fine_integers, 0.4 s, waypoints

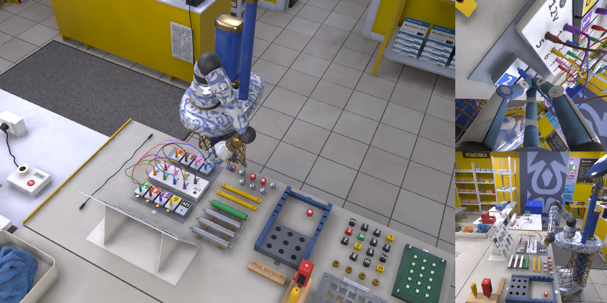R 380 205 926, 25 -60 -76, 24 -72 65, 0, tips 0 -5 148, 6 3 149, -6 4 149. Base. Camera 1518 870 2382, -62 -31 -72, -49 87 4
38030,20483,92611,24096,4181,2032,0,0,-548,14844,602,334,14938,-589,380,14911,0,0,0

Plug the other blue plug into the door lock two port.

38069,20483,92339,24098,4182,2033,1247,0,1040,13953,-1393,-845,13550,1371,-828,13605,-4,-2,1
